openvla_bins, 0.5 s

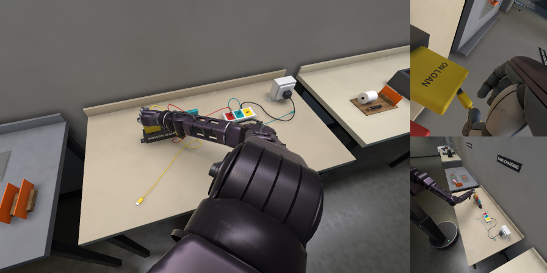R -228 -92 780, -37 -50 78, -92 32 -24, 8, tips 14 25 91, 15 54 92, 5 37 62, -8 34 55, -18 33 50. Base. Head -61 53. Camera 718, 0 -60 -80

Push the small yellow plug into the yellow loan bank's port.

129 132 135 128 128 128 25 128 128 128 128 128 128 128 128 128 128 128 128 128 128 128 128 128 128 128 128
